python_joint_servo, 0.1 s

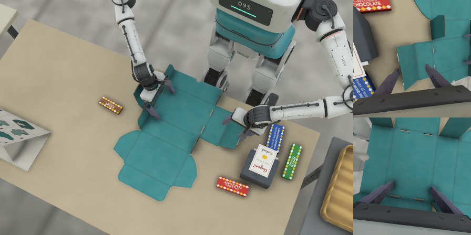R joints 78 44 -100 91 92 -62 -49, 474 -174 797, -2 24 -97, 100 7 0, 128. L joints 80 50 -99 107 88 -60 59, 431 151 832, 2 -31 -95, 7 -95 31, 90. Torso joints 370. Base. Camera 912 286 2275, -26 -24 -94, -52 85 -7
right.servo_j([1.363, 0.765, -1.747, 1.593, 1.603, -1.088, -0.851])
right.gripper.move(0.128)
left.servo_j([1.393, 0.878, -1.729, 1.864, 1.539, -1.050, 1.028])
left.gripper.move(0.090)
torso.move(0.370)
base.move(0.000, 0.000, 0.000)

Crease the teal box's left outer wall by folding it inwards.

right.servo_j([1.338, 0.758, -1.756, 1.574, 1.593, -1.061, -0.863])
left.servo_j([1.362, 0.842, -1.700, 1.850, 1.554, -0.997, 1.034])
torso.move(0.369)
